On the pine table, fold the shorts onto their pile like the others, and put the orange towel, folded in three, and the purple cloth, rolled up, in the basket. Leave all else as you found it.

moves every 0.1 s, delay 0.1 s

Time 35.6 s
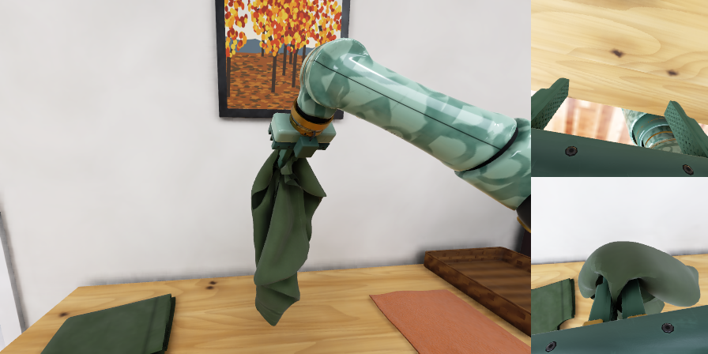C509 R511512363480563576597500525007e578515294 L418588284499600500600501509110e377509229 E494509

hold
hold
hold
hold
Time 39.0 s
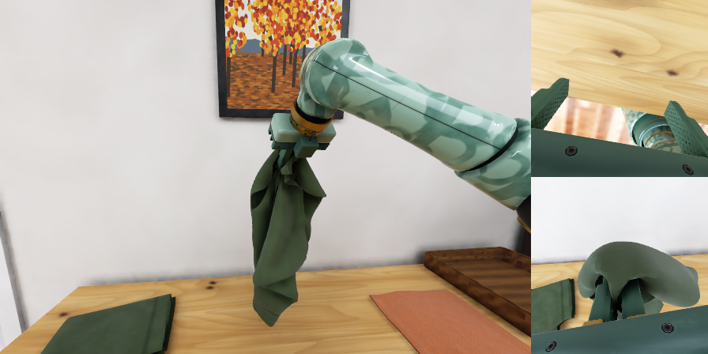C509 R511512363480563576597500525007e578515294 L418588284499600500600501509110e377509229 E494509

L496499503503500498500
L492499506505499497500e493507489
L489499508508499495500e491511483
L488498511511500493500e487518478
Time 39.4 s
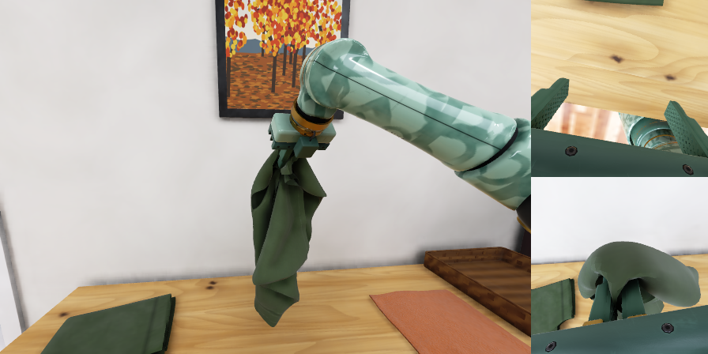C509 R511512363480562576597500525007e578516294 L415588286503600505599497510110e375512226 E494509

L487499514513501491500e484527477
L488501517514502490500e482534477
L491503520516504490500e482542480
L497504524518506490500e484546486
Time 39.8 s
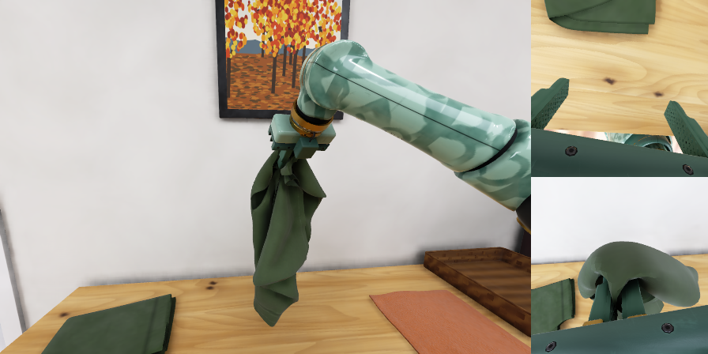C509 R511512363480562576597500525007e578516294 L410589292517596524598481506110e368523217 E494509

L504504527520508490500e486551492
L512504530520511490500e489552502
L522503533521514492500e492551512
L531501534521516494500e496549522
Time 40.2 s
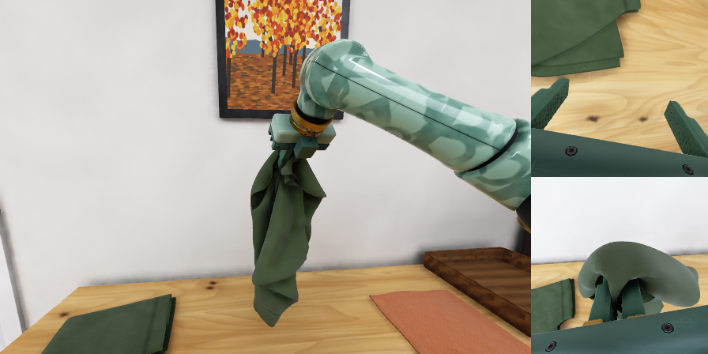C509 R511512363480562576597500525007e578516294 L412591304535582545594468485110e362544214 E494509

L540498534521517495500e500541530
L545494532521518497500e503533534
L549490529521519500500e506526539
L551489524519518502500e509521541
